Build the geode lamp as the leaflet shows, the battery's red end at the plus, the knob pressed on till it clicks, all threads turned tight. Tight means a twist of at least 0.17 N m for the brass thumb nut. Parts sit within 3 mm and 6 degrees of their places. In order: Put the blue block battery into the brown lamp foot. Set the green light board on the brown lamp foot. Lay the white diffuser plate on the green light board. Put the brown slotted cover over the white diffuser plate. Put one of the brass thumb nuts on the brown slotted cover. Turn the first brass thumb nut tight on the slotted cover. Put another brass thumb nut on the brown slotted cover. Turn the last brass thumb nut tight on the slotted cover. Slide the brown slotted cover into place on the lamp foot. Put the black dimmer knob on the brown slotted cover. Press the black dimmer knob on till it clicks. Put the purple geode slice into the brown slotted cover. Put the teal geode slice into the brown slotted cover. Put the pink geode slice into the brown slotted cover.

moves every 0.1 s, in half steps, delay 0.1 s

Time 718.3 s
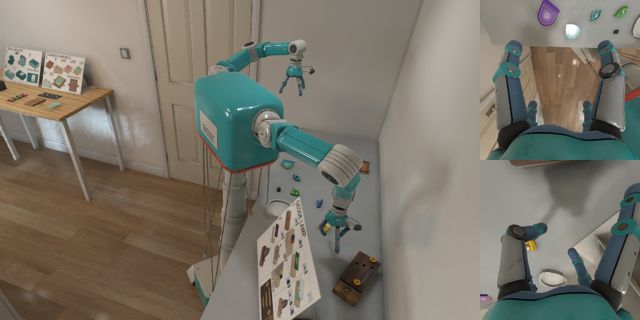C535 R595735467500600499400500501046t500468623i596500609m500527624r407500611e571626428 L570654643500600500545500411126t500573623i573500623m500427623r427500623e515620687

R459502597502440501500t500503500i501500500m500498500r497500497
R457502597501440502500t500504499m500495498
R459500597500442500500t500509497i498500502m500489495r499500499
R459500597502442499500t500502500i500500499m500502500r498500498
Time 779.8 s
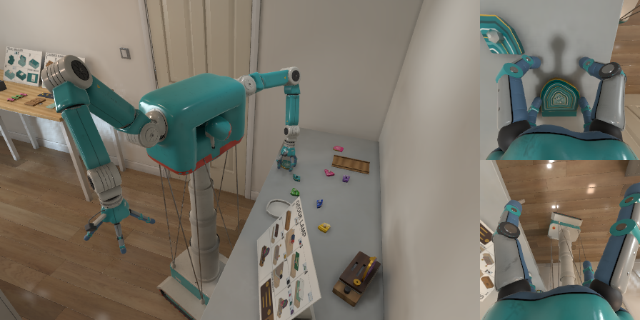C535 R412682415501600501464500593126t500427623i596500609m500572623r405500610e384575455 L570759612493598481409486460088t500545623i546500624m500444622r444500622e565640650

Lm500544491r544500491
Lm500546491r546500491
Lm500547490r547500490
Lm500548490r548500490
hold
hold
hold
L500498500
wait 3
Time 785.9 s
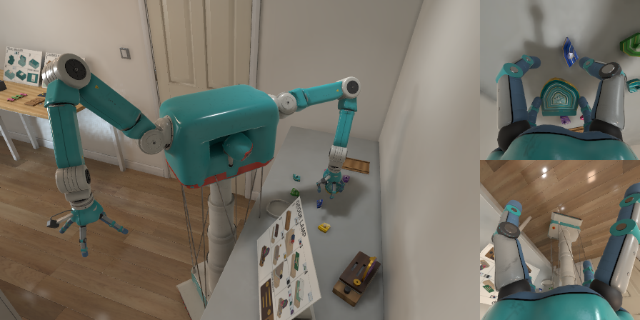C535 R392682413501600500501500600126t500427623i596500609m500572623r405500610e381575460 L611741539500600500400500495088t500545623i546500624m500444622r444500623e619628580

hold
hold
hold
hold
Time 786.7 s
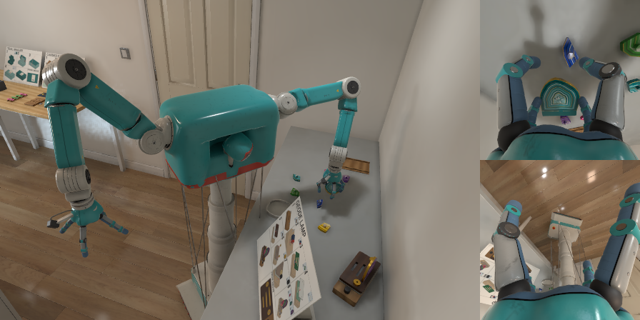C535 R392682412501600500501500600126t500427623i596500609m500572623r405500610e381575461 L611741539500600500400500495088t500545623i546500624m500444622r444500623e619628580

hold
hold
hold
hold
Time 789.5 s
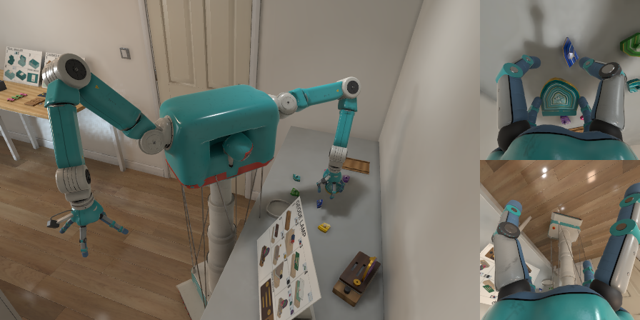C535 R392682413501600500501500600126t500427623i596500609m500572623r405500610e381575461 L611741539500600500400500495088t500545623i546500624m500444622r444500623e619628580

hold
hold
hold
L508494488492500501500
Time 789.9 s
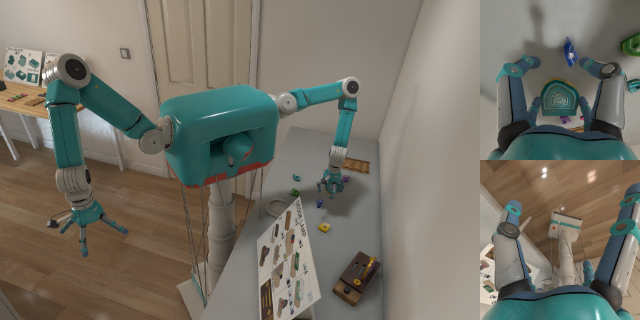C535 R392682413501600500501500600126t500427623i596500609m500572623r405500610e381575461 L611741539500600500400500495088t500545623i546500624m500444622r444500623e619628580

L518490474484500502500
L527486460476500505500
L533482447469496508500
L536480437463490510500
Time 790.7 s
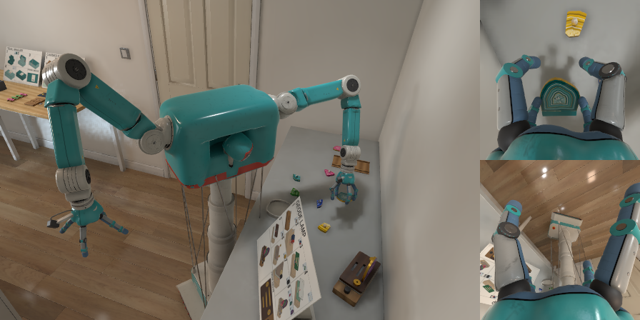C535 R392682413501600500501500600126t500427623i596500609m500572623r405500610e381575461 L622735517493591460402487488088t500545623i546500624m500444622r444500623e619626580

Re500500500 L509476424462468508500e508514482
L501478425462464508500e513510467
L497478424464464505500e515514456
L494480427467462502500e514522458
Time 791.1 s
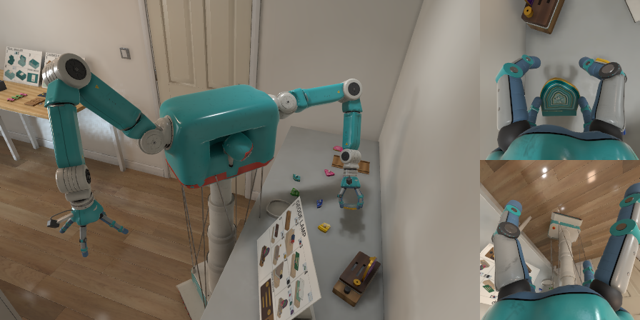C535 R392682413501600500501500600126t500427623i596500609m500572623r405500610e381575460 L624730500501576434408475470088t500545623i546500624m500444622r444500623e620630576

L488480425465462503500
L487482426465462503500
L482484425467462502500
L479484424467462498500
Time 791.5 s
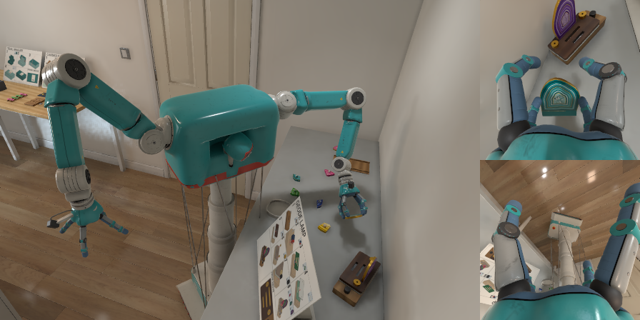C535 R392682413501600500501500600126t500427623i596500609m500572623r405500610e381575460 L622726483520557420420462453088t500545623i546500624m500444622r444500623e623636567

L478484425466464496500
L478484427466466494500
L478486427466468490500
L479488429467470487500
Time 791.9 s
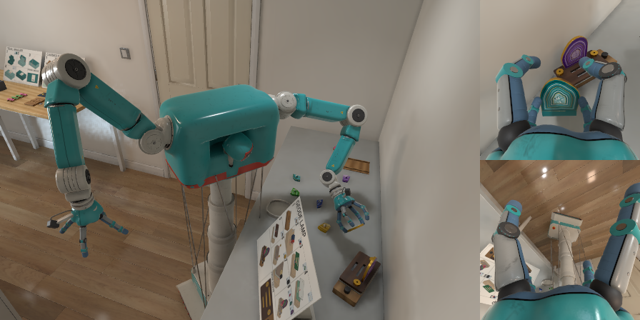C535 R392682412501600500501500600126t500427623i596500609m500572623r405500610e381575460 L618723466543535417433450445088t500545623i546500624m500444622r444500623e623652553

L481488428466472485500e465582421
L482494425466474483500e456580418
L484500425467478481500e443578419
L492512428471482481500
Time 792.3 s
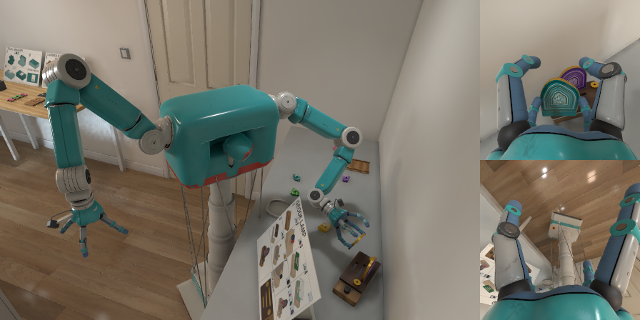C535 R392682412501600500501500600126t500427623i596500609m500572623r405500610e381575461 L615720450563509423439443445088t500545623i546500624m500444622r444500623e616670537

L500522434476486483500
L505528451485490489500
L509526473494496496500
L508514488497500499500
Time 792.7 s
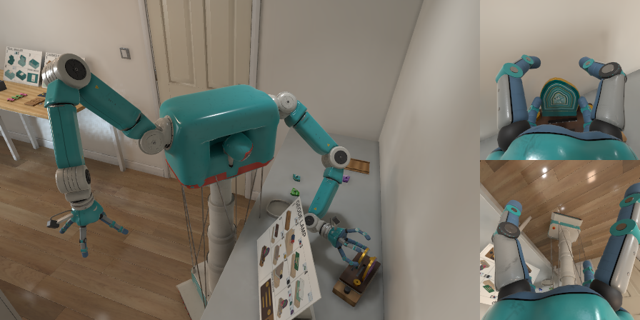C535 R392682412501600500501500600126t500427623i596500609m500572623r405500610e381575460 L614725436571487431439441448088t500545623i546500624m500444622r444500623e602683522

L504504499
hold
L501498502
hold
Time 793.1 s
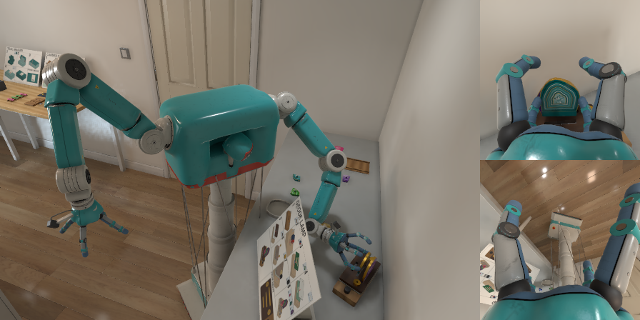C535 R392682412501600500501500600126t500427623i596500609m500572623r405500610e381575460 L615727435571486431438440449088t500545623i546500624m500444622r444500623e600685521

hold
hold
hold
hold
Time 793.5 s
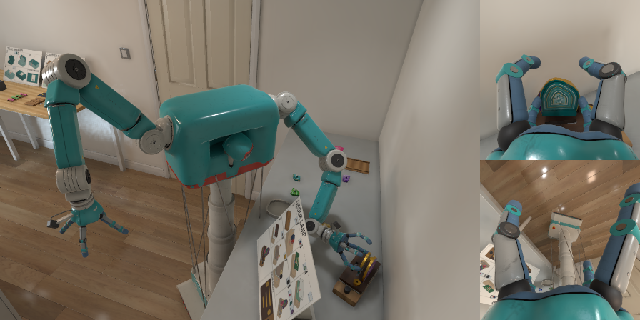C535 R392682412501600500501500600126t500427623i596500609m500572623r405500610e381575460 L616727435571486431438440449088t500545623i546500624m500444622r444500623e600685521

hold
hold
hold
hold
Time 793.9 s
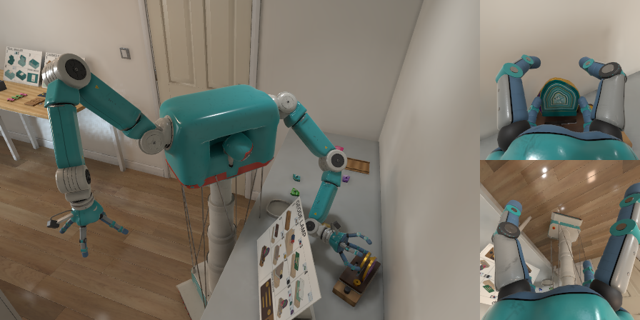C535 R392682412501600500501500600126t500427623i596500609m500572623r405500610e381575460 L616727435571486431438440449088t500545623i546500624m500444622r444500623e600685521

hold
hold
hold
hold
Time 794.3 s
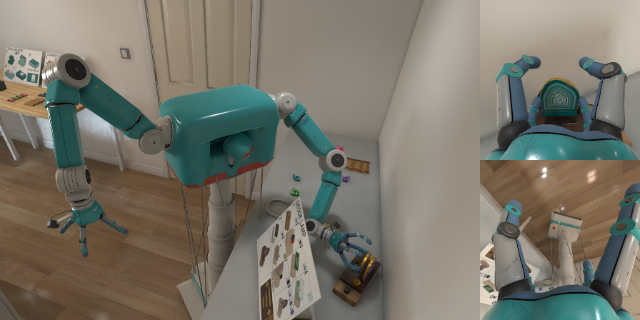C535 R392682412501600500501500600126t500427623i596500609m500572623r405500610e381575460 L616727435571486431438440449088t500545623i546500624m500444622r444500623e600685521

hold
hold
hold
hold
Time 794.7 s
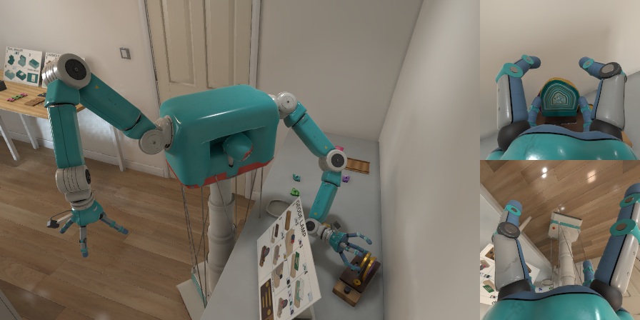C535 R392682412501600500501500600126t500427623i596500609m500572623r405500610e381575460 L616727435571486431438440449088t500545623i546500624m500444622r444500623e600685521

hold
hold
hold
hold
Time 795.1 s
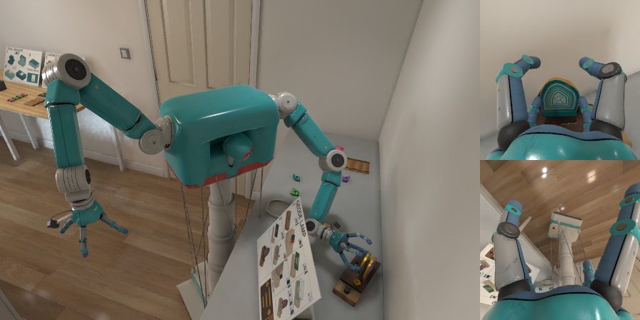C535 R392682412501600500501500600126t500427623i596500609m500572623r405500610e381575460 L616727435571486431438440449088t500545623i546500624m500444622r444500623e600685521

hold
hold
hold
hold
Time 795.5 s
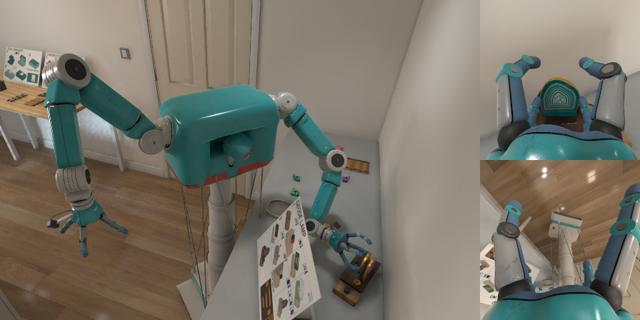C535 R392682412501600500501500600126t500427623i596500609m500572623r405500610e381575460 L616727435571486431438440449088t500545623i546500624m500444622r444500623e600685521

hold
hold
hold
hold
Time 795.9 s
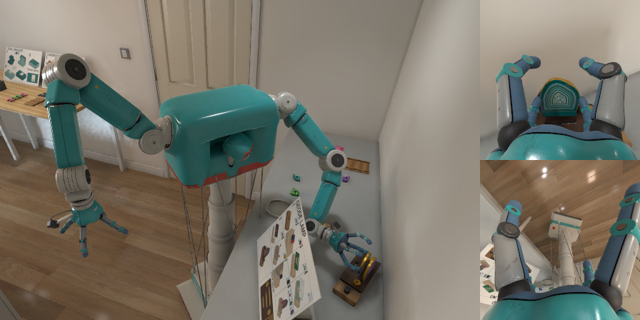C535 R392682412501600500501500600126t500427623i596500609m500572623r405500610e381575460 L616727435571486431438440449088t500545623i546500624m500444622r444500623e600685521

hold
hold
hold
hold
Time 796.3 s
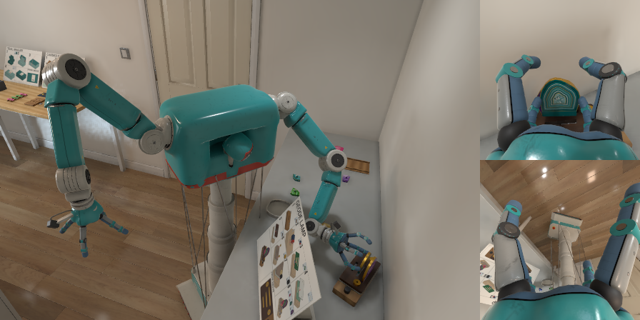C535 R392682412501600500501500600126t500427623i596500609m500572623r405500610e381575460 L616727435571486431438440449088t500545623i546500624m500444622r444500623e600685521

hold
hold
hold
hold
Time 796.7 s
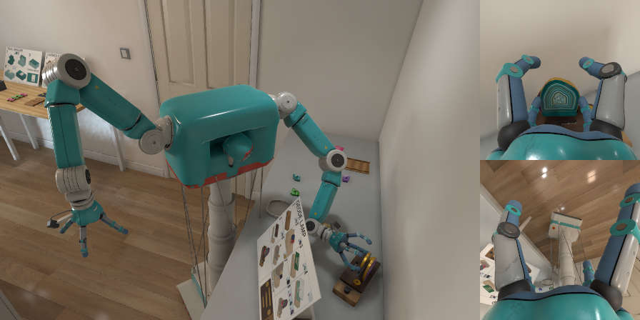C535 R392682412501600500501500600126t500427623i596500609m500572623r405500610e381575460 L616727435571486431438440449088t500545623i546500624m500444622r444500623e600685521

hold
hold
hold
hold
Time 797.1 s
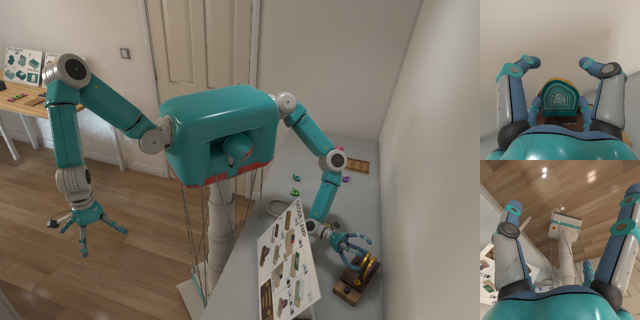C535 R392682412501600500501500600126t500427623i596500609m500572623r405500610e381575460 L616727435571486431438440449088t500545623i546500624m500444622r444500623e600685521

hold
hold
hold
hold
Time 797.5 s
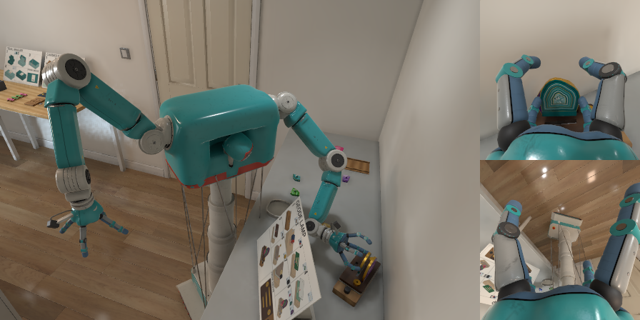C535 R392682412501600500501500600126t500427623i596500609m500572623r405500610e381575460 L616727435571486431438440449088t500545623i546500624m500444622r444500623e600685521

hold
hold
hold
hold
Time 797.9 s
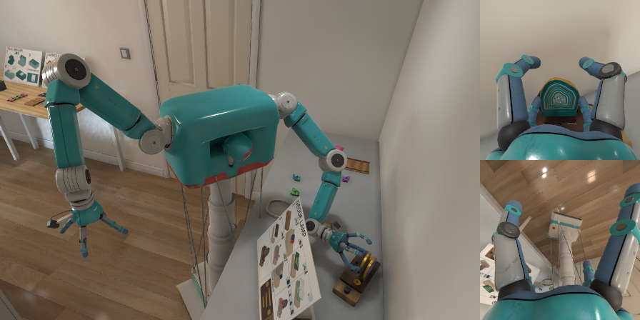C535 R392682412501600500501500600126t500427623i596500609m500572623r405500610e381575460 L616727435571486431438440449088t500545623i546500624m500444622r444500623e600685521

L500498500503498501500
L499502503506498504500
L499504503507498506500
L500506504
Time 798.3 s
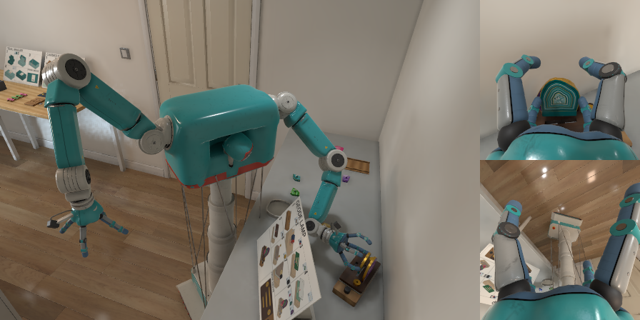C535 R392682412501600500501500600126t500427623i596500609m500572623r405500610e381575460 L616727435572489431440441447088t500545623i546500624m500444622r444500623e600685521

L499508503503500503500
L499510503503500503500
L500508500
L500506500
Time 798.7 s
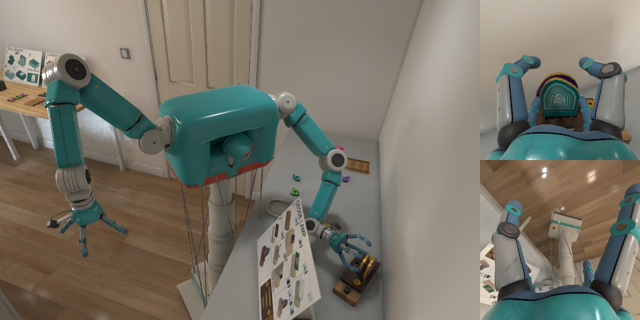C535 R392682412501600500501500600126t500427623i596500609m500572623r405500610e381575460 L616730435572493431442441445088t500545623i546500624m500444622r444500623e600685521

L498502501
L499502503
hold
L500500500
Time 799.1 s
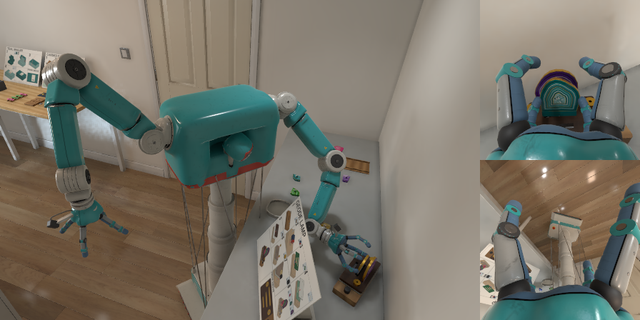C535 R392682412501600500501500600126t500427623i596500609m500572623r405500610e381575460 L616731435572493431442441444088t500545623i546500624m500444622r444500623e599686521

L500502500
hold
L498502501
L498498501r546500489
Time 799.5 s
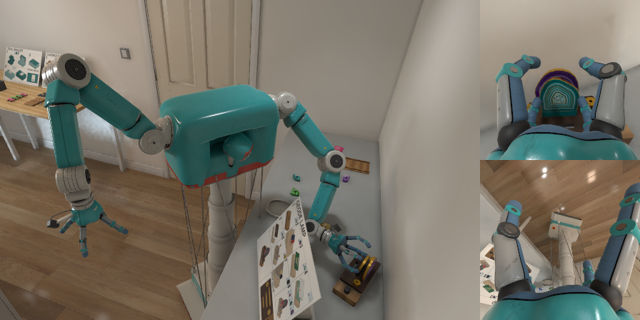C535 R392682413501600500501500600126t500427623i596500609m500572623r405500610e381575460 L616732435572493431442440445089t500545623i546500624m500442623r446500623e599686521

hold
hold
hold
hold
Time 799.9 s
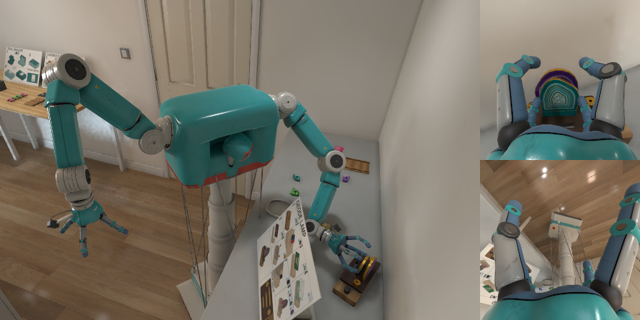C535 R392682412501600500501500600126t500427623i596500609m500572623r405500610e381575460 L616732435572493431442441444089t500545623i546500624m500442623r446500623e599686521

hold
hold
hold
hold
hold
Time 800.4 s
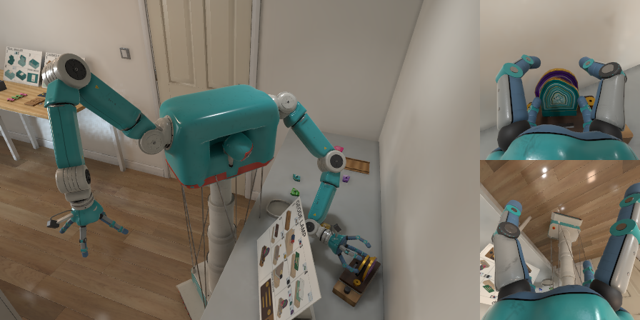C535 R392682412501600500501500600126t500427623i596500609m500572623r405500610e381575460 L616732435572493431442441444089t500545623i546500624m500442623r446500623e599686521

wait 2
L501498502
L502498499
L504498499
L504498499
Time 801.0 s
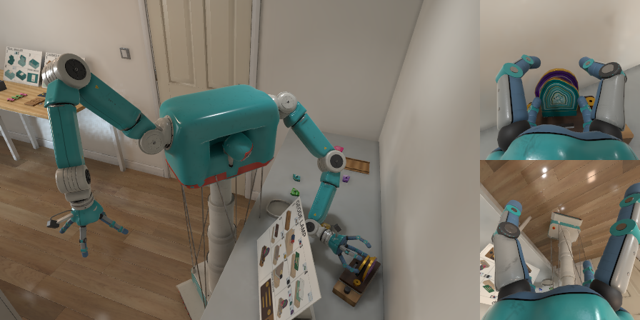C535 R392682412501600500501500600126t500427623i596500609m500572623r405500610e381575460 L616732435572493431442440445089t500545623i546500624m500442623r446500623e599686521

L503498497
L503500497
L503500497
L497500499499500496500
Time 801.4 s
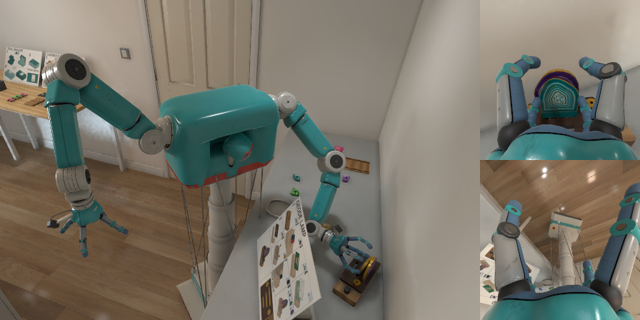C535 R392682412501600500501500600126t500427623i596500609m500572623r405500610e381575460 L617732434572493431442440445089t500545623i546500624m500442623r446500623e599686520

L493502503495500491500
L492500507489502489500
L492500507489502489500
L492502507489502487500
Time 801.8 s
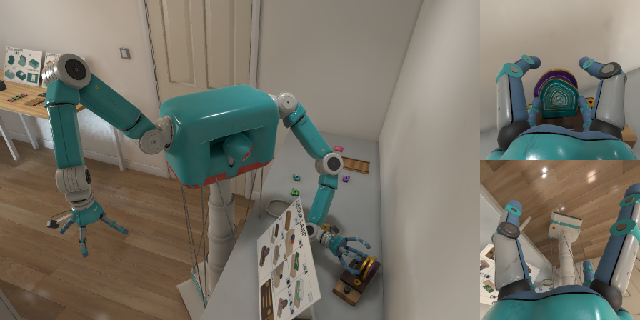C535 R392682412501600500501500600126t500427623i596500609m500572623r405500610e381575460 L616732435571486431438441448089t500545623i546500624m500442623r446500623e596688519

L492504507489502487500
L490502506490502491500
L493500503494500496500
L494502502
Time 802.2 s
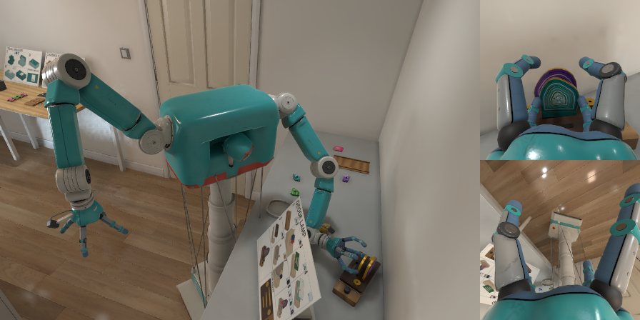C535 R392682412501600500501500600126t500427623i596500609m500572623r405500610e381575460 L614733436569475432433443453089t500545623i546500624m500442623r446500623e592691518

L494502502
L496502501
L498504501497502503500
L499504503495502504500
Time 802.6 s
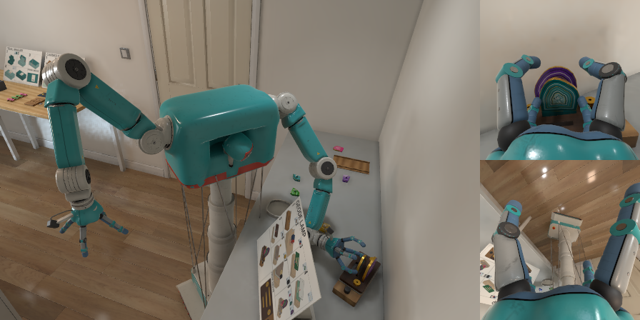C535 R392682413501600500501500600126t500427623i596500609m500572623r405500610e381575460 L614734437569475432433443453089t500545623i546500624m500442623r446500623e590692518

L501502504494500507500
L504502505492500512500
L507502506492500514500
L507500506494500511500
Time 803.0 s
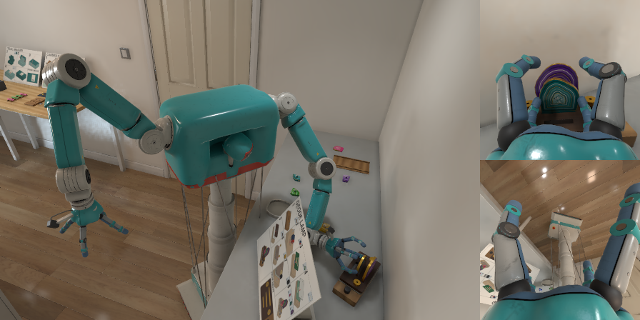C535 R392682412501600500501500600126t500427623i596500609m500572623r405500610e381575460 L615735438570476433436437456089t500545623i546500624m500442623r446500623e590693519

L503498503496500506500
Lm500549489
L501498502
hold
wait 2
